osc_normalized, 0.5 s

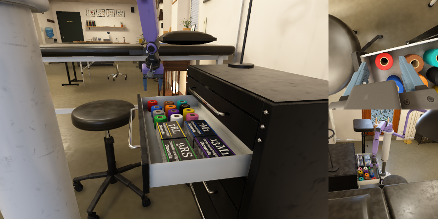R 596 195 127, 30 28 -91, 67 -74 -1, 63. Camera -71 -355 346, 76 54 -37, 58 -81 0

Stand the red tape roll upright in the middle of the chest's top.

[-0.006, 0.006, -0.173, 0.000, 0.000, 0.000, -0.33]
